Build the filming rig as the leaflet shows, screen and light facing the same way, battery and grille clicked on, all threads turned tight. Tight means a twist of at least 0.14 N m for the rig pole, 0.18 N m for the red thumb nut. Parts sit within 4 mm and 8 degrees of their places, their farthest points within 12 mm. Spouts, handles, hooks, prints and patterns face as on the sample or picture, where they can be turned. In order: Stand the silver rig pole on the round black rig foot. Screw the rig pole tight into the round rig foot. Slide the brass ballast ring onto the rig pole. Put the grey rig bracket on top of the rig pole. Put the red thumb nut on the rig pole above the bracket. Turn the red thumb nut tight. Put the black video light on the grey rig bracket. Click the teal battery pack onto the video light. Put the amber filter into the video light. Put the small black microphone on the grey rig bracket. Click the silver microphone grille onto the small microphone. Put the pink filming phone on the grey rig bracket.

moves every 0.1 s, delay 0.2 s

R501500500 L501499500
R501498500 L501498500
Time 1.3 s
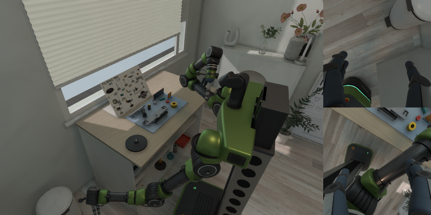C536 R571660510487599507505494600126t500425646i512574647m488574647e554673569 L395812409490599501457494590126t500575645i512426647m488426647e494751390

R501495500e498497499 L501494500e499494500
R501489499e498491499 L500489500e499488500
R502484499e498485499 L500483499e498482500
R502478499e498480499 L501478499e499478500
R501473499e498475499 L501472499e499475500
R501468500e497471498 L501467500e499474500
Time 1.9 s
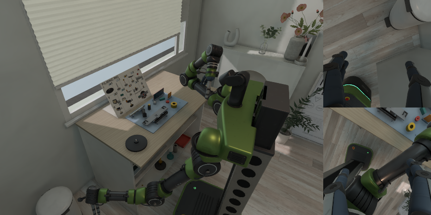C536 R571657510487599507505494600126t500425646i512574647m488574647e554669569 L395809409490599501457494590126t500575645i512426647m488426647e494748390

R501470500e497473498 L501469500e499474500
R501473500e498475499 L501473500e499474500
R501475499e498477499 L501475500e499474500
R501475499e498477499 L500474500e499474500
R501475499e498477499 L500475500e499474500
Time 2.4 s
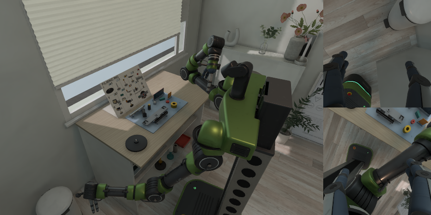C536 R571644511487599507505494600126t500425646i512574647m488574647e554655569 L395796409490599501457494590126t500575645i512426647m488426647e495735390

R502475500e498477499 L501474500e499474500
R502475500e498477499 L501475500e499474500
R501476500e498478499 L501475500e499474500
R501475499e497477498 L501475500e499474500
R501474499e497476498 L501474499e499474500
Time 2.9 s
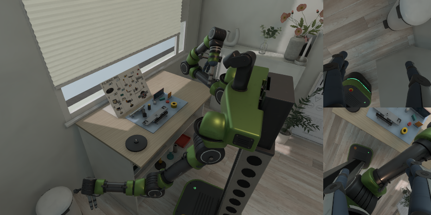C536 R571634511487599507505494600126t500425646i512574647m488574647e554646569 L395785409490599501457494590126t500575645i512426647m488426647e495726390

R501474499e498476499 L501474499e499474500
R502475500e498477499 L501474499e499474500
R502475500e498477499 L501474500e498474500
R501475500e498477499 L500474500e498474500
R501476499e497479498 L500476500e498474500
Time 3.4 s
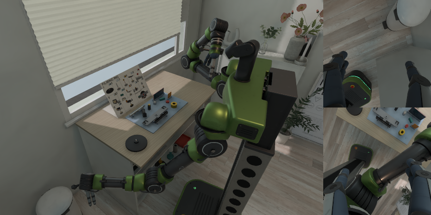C536 R571621510487599507505494600126t500425646i512574647m488574647e554632569 L395773409490599501457494590126t500575645i512426647m488426647e495713390

R501476499e497478498 L501476500e498474500
R501476499e497478499 L501475500e499474500
R502475499e498477499 L501474500e499474500
R502475500e498477499 L501474500e499474500
R502476500e498478499 L501475499e499474500
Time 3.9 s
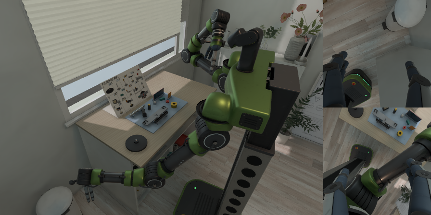C536 R571612510487599507505494600126t500425646i512574647m488574647e554624569 L395764409490599501457494590126t500575645i512426647m488426647e495704390

R501479500e497481499 L501478499e498474500
R501483499e497486498 L501484499e498476500
R501489499 L501489500e498483500
hold
hold
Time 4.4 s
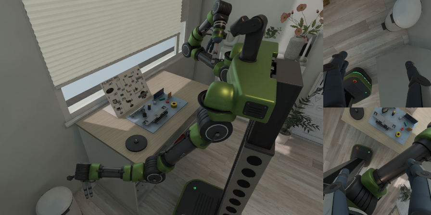C536 R571602511487599507505494600126t500425646i512574647m488574647e554614569 L395754409490599501457494590126t500575645i512426647m488426647e495693390

hold
hold
hold
R502497499 L501497499
R502493500e498496499 L501493499e498493500
R501488500e498490499 L501487499e498487500
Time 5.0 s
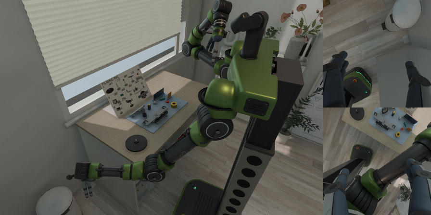C536 R571601510487599507505494600126t500425646i512574647m488574647e554613569 L395753409490599501457494590126t500575645i512426647m488426647e495692390

R501482500e497485498 L500481500e498480500
R502477499e497480498 L501476500e498477500
R502472499e497474498 L501471500e499475500
R502469499e498471498 L501468500e499474500
R501471499e497473498 L501470500e499474500
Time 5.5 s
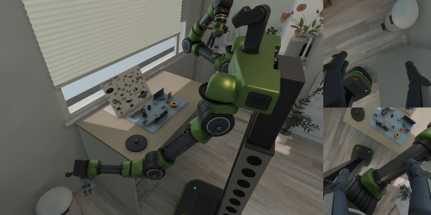C536 R571593511487599507505494600126t500425646i512574647m488574647e554604569 L395744409490599501457494590126t500575645i512426647m488426647e495684390

R501473500e497476498 L501473500e498474500
R501474500e497477498 L501475500e498474500
R501475500e498478499 L501476499e498474500
R502475499e498477499 L501475499e498474500
R502476499e498478499 L501475499e498474500
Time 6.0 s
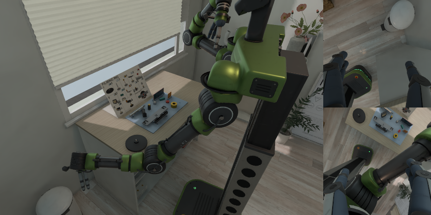C536 R571581511487599507505494600126t500425646i512574647m488574647e554595569 L395733409490599501457494590126t500575645i512426647m488426647e495675390

R502475499e497477498 L501473500e498474500
R502475499e497478498 L501474500e498474500
R501476499e497478498 L501475500e498474500
R501475500e497477498 L501475500e499474500
R501475500e497478498 L501475500e498474500
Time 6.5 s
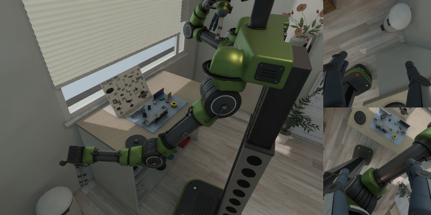C536 R571569510487599507505494600126t500425646i512574647m488574647e554581569 L395721409490599501457494590126t500575645i512426647m488426647e495662390

R502474500e498477499 L501474499e498474500
R502476499e498478499 L501475499e498474500
R502476499e497478499 L501475499e498474500
R502476499e497479498 L501476500e498474500
R501475499e497478498 L501475500e498474500
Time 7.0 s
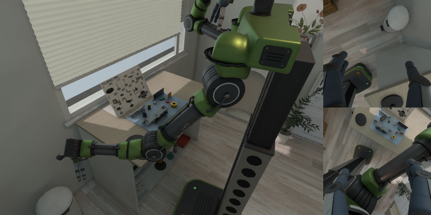C536 R571560511487599507505494600126t500425646i512574647m488574647e554573569 L395711409490599501457494590126t500575645i512426647m488426647e495654390

R501475499e497477498 L501474500e498474500
R501475499e497477498 L501474500e499474500
R502475500e497477499 L501474499e499474500
R502476500e498478499 L501475499e498474500
R502478500e497481499 L501478499e498474500
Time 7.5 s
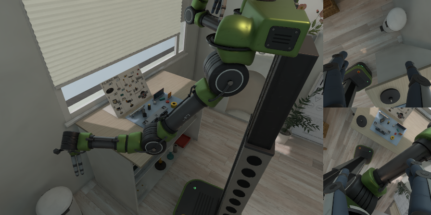C536 R571548510487599507505494600126t500425646i512574647m488574647e554560569 L395700409490599501457494590126t500575645i512426647m488426647e495640390

R502483499e497486498 L501483500e498475500
R502489499 L501489500e498482500
hold
hold
hold
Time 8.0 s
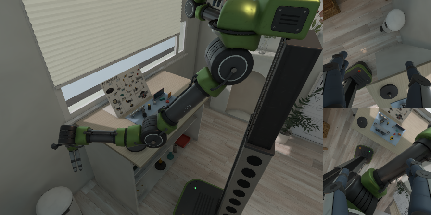C536 R571541510487599507505494600126t500425646i512574647m488574647e554553569 L395693409490600501457494590126t500575645i512426647m488426647e494632390

B500499502
B501494511
B502485524
B503476539
B505469552
B507463562
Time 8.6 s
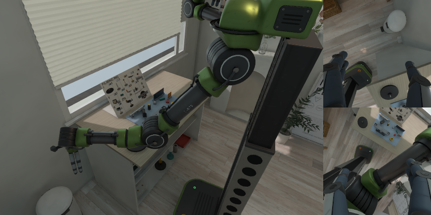C536 R568541512487599507501493600126t500425646i512574647m488574647e547553571 L397693402490600501453494588126t500575645i512426647m488426647e499632389

R502500504 B508459569
L501499501 B508456574
B508456576
B508457574
B507460569
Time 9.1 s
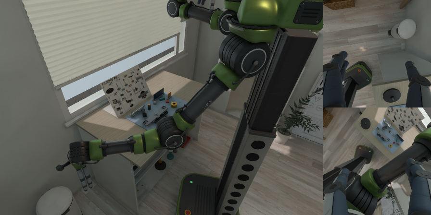C536 R556541524486599503479494598126t500425646i512574647m488574647e524553576 L412693380490599499435494576126t500575645i512426647m488426647e513632388

B506464562
B505470552
B504477539
B502485525
hold
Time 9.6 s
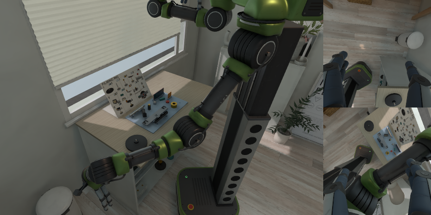C536 R539541532485599499456494590126t500425646i512574647m488574647e496553575 L434693358491599496419494558126t500575645i512426647m488426647e531632390

R503499496
hold
hold
hold
hold
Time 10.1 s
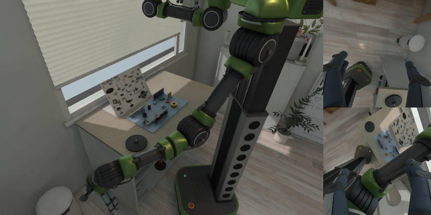C536 R536541532485599499453494588126t500425646i512574647m488574647e491553574 L439693354491599496416494555126t500575645i512426647m488426647e534632390

hold
hold
hold
hold
hold
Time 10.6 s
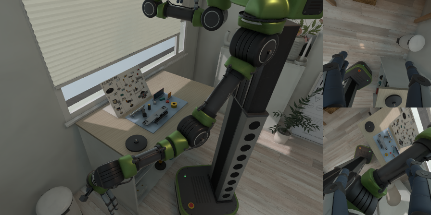C536 R536541533485599499453494588126t500425646i512574647m488574647e491553574 L439693354491599496416495555126t500575645i512426647m488426647e534632391

hold
R502500500499499499500
R502501500499499497500
R503501499498498495500
R504501498497497494500
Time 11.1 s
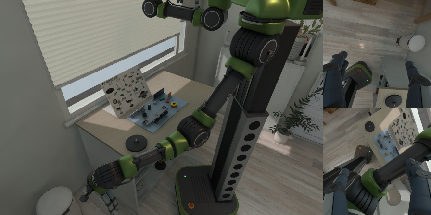C536 R536541533486599498452495588126t500425646i512574647m488574647e491554574 L439693354491599496416494555126t500575645i512426647m488426647e534632391

R505501497496497492500
R505501497495496490500
R505501497495495488500
R506500497494494487500
R506500497493494485500
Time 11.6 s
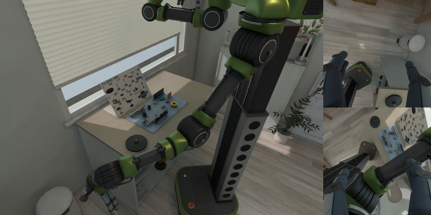C536 R537542531498600493448505585126t500425646i512574647m488574647e489561571 L439693354491599496416494555126t500575645i512426647m488426647e534632391

R506499497492494483500
R506499497492493482500
R506497497492492480500
R506496498491491478500
R504495499491490476500
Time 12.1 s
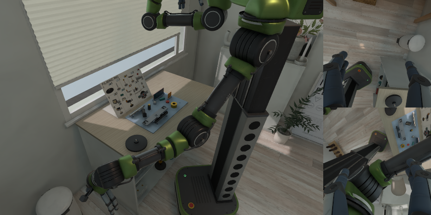C536 R540542530523596482444528578126t500425646i512574647m488574647e489574566 L439693354491599496416494555126t500575645i512426647m488426647e534632391

R503494499490490475500
R500492501490490473500
R498491502490489472500
R495490503490489470500
R491490504490488468500
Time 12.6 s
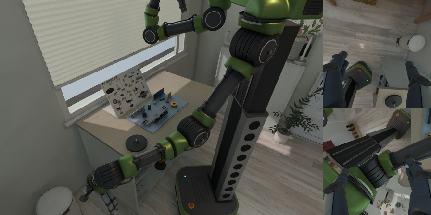C536 R542539529556579475449556565126t500425646i512574647m488574647e491590559 L439693354491599496416494555126t500575645i512426647m488426647e534632391

R487490505490488467500
R481491507490487465500
R476493507490487464500
R470496507490487463500
R465500507490487462500
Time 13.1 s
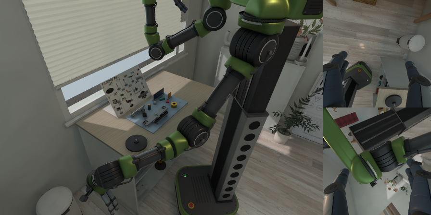C536 R537534531590539479474585545126t500425646i512574647m488574647e500612547 L439693354491599496416494555126t500575645i512426647m488426647e534632391

R459506506491487461500
R454512505492486459500
R449519503493486458500
R446527501493485457500
R444537498493486457500
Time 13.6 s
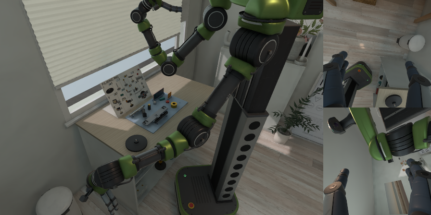C536 R521533534598479497521593530126t500425646i512574647m488574647e519633536 L439693354491599496416494555126t500575645i512426647m488426647e534632391

R443548495494486456500
R444559492495486455500
R447570488496486455500
R451581485497487454500
R454594483498490451500
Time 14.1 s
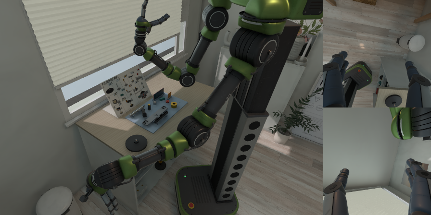C536 R492552534555420523573560532126t500425646i512574647m488574647e554649529 L439693354491599496416494555126t500575645i512426647m488426647e534632391

R454608480502496445500
R451614481510505442500
R447604484521513444500
R443586491531518451500
R441570498537519458500
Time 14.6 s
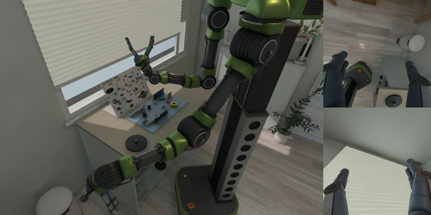C536 R470590526487404526592498538126t500425646i512574647m488574647e579651530 L439693354491599496416494555126t500575645i512426647m488426647e534632390

R440560505541517462500
R442556510542514464500
R448556516543510465500
R457559520542505466500
R467561523540500465500
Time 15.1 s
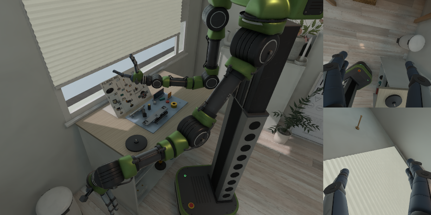C536 R442624524430429491572431492126t500425646i512574647m488574647e581650529 L439693354491599496416494555126t500575645i512426647m488426647e533632390

R477561524539496466500
R487560523537492467500
R496556520535488469500
R504549517533485472500
R509542515531482475500
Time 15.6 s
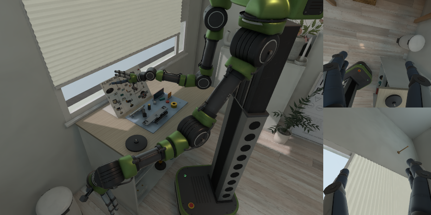C536 R427653533407487465532423444126t500425646i512574647m488574647e570651530 L439693354491599496416494555126t500575645i512426647m488426647e534632390

R513536513529480477500
R515530512526479480500
R517525511525478482500
R517522512523477484500
R517518512522477486500
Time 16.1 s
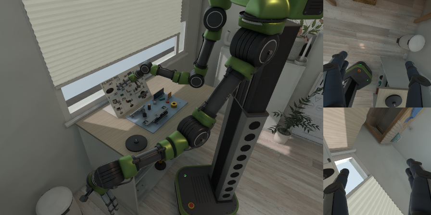C536 R431673539425542449524445420126t500425646i512574647m488574647e561650533 L439693354491599496416494555126t500575645i512426647m488426647e534632390

R517514513520477487500
R517511513519478488500
R516508514517479489500
R516506514515479490500
R514504515514480490500
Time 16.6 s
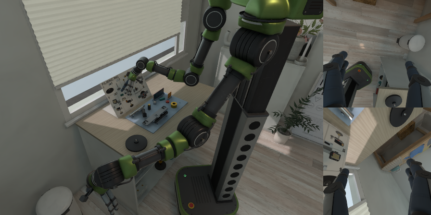C536 R439682544457573447543465417126t500425646i512574647m488574647e553648535 L439693354491599496416494555126t500575645i512426647m488426647e534632390

R514503515513481491500
R512502515512483492500
R512501514510484493500
R511499513509486493500
R510498512508487494500
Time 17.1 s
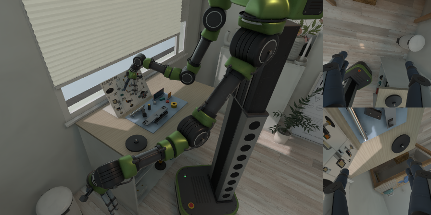C536 R445685551484588456562474426126t500425646i512574647m488574647e547647538 L439693354491599496416494555126t500575645i512426647m488426647e534632391

R508498510507489495500
R507499509506490496500
R506498508505492496500
R505498507503493497500
R504498505502495498500
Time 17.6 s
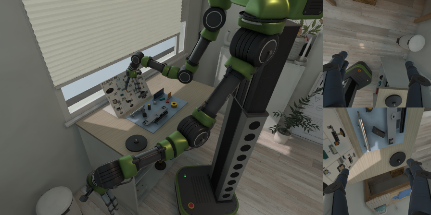C536 R450685556500594465573476436126t500425646i512574647m488574647e544645539 L439693354491599496416494555126t500575645i512426647m488426647e534632391

R503499504502497499500
R503499502501498499500
R502499501
hold
hold
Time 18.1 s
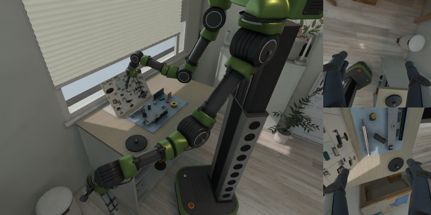C536 R451684558506595469577476441126t500425646i512574647m488574647e543645539 L439693354491599496416494555126t500575645i512426647m488426647e534632391

hold
hold
R502499501
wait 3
R501507500t500504500i500496500m500496500
R501517500t500512500i500488500m500488500
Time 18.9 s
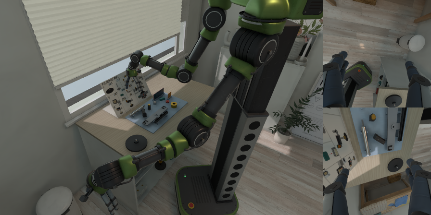C536 R451684558506595469577476441126t500425646i512574647m488574647e543645539 L439693354491599496416494555126t500575645i512426647m488426647e534632391

R501529499t500512500
R501538499t500511499i500489499m500489499
R500549499t500511500i500489500m500489500
R500556499501501501500t500511500i500489500m500489500
R500560499t500512500i500488500m500488500
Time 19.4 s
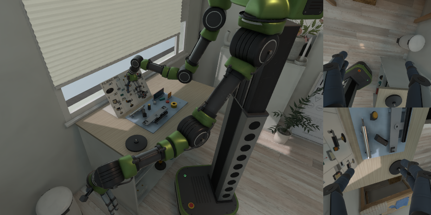C536 R451695558506595469577475441102t500440646i512559647m488559647e544645539 L439693354491599496416494555126t500575645i512426647m488426647e534632391

R500559499t500511500i500489500m500489500
R500552499t500511500i500488500m500488500
R501543499t500512500i500488500m500488500
R501532499t500512500i500488500m500488500
R501522499t500512500i500488500m500488500
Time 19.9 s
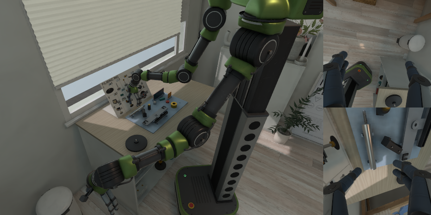C536 R451722558506595469577476441064t500459646i512540647m488540647e542645539 L439693354491599496416494555126t500575645i512426647m488426647e534632391

R501511500t500501500i500499500m500499500
Rt500511497i500491498m500491498
Rt500504500i500496500m500496500
Rt500505500i500495500m500495500
R501500500t500507499i500494499m500494499
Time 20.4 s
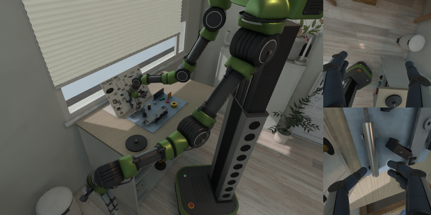C536 R451728557505595469577476440038t500473644i512528646m488528646e540644540 L439693354491599496416494555126t500575645i512426647m488426647e534632391

Rt500521492i500483495m500483495
Rt500504499i500496499m500496499
R501500500t500493503i500505502m500505502
R501506501i500509503m500509503
R500513501499500499500t500493502
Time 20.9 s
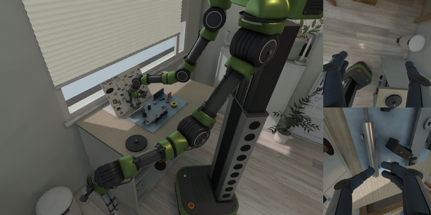C536 R451728557505595469577476440018t500483642i512518644m488518644e540644540 L439693354491599496416494555126t500575645i512426647m488426647e534632391

R500519501
R500521501
R501521501
R501517501
R501510500
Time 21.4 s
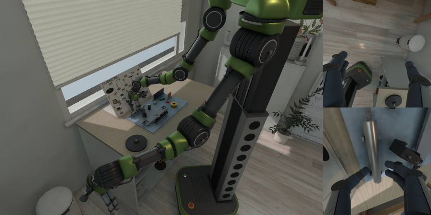C536 R450735557507595468577475441035t500474645i512525647m488525647e536642541 L439693354491599496416494555126t500575645i512426647m488426647e534632391

R501504500
hold
Rt500504500i500496500m500496500
Rt500505500i500495500m500495500
Rt500505500i500495500m500495500
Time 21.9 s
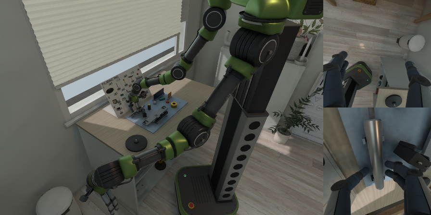C536 R450739558506595469577475441034t500474645i512525647m488525647e533641542 L439693354491599496416494555126t500575645i512426647m488426647e534632391

Rt500505500i500495500m500495500
Rt500505500i500495500m500495500
Rt500505500i500495500m500495500
Rt500503499i500498499m500497499
Rt500510496i500492497m500492497
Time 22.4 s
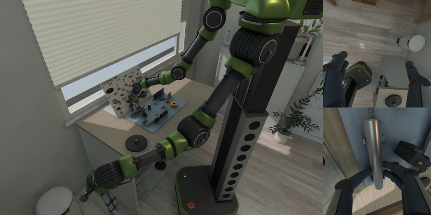C536 R450739558506595469577475441021t500481646i512519647m488519647e533641542 L439693354491599496416494555126t500575645i512426647m488426647e534632391

Rt500517493i500487495m500487495
Rt500519491i500485494m500485494
Rm500484494
Rt500518492
Rt500517493i500485494
hold
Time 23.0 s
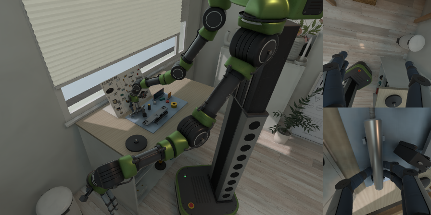C536 R450739558506595469577475441019t500483644i512518646m488519647e533641542 L439693354491599496416494555126t500575645i512426647m488426647e534632391

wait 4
R501498500
hold
hold
hold
R501490500
R501481500
R501472499501499501500
R502468497502498501500
R502472491505495502500
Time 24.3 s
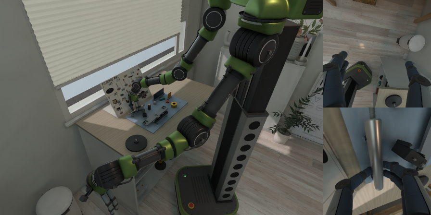C536 R450735558506595469577475441019t500483644i512518646m488518647e535642541 L439693354491600496416494555126t500575645i512426647m488426647e534632391

R503480485509492503500
R504488479512489504500
R504490475515487506500
R505491473516486506500
R506492472516485507500
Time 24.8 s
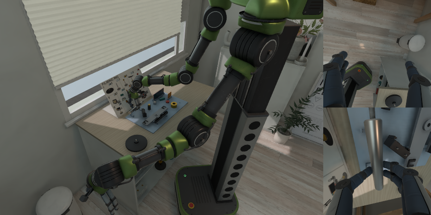C536 R451726551504599483585488448019t500483644i512518646m488518647e546646535 L439693354491600496416494555126t500575645i512426647m488426647e534632391

R506492472516485506500
R506492472516485507500
R505492472516485506500
R505492473516485506500
R505493473516485506500
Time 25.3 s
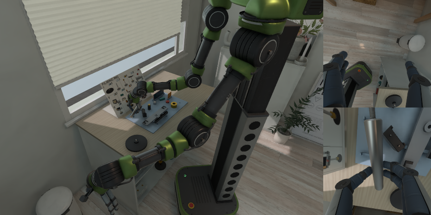C536 R452723540497600507594505466019t500483644i512518646m488518647e555649530 L439693354491599496416494555126t500575645i512426647m488426647e534632391

R506492473516485507500
R507493473516485507500
R506492473516485507500
R506493473516485506500
R506494473516485506500
